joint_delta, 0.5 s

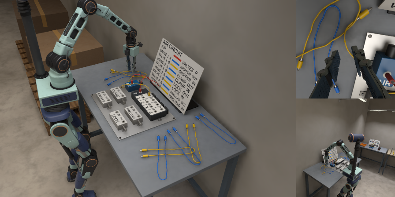R joints -27 38 -15 98 13 47 -24, 520 144 82, -2 0 -100, 51 -86 -1, 30. Torso joints 412. Base. Camera -38 -1526 1161, 30 73 -61, 93 -38 1

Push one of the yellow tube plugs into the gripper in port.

R487506482517525472503500 B500500500
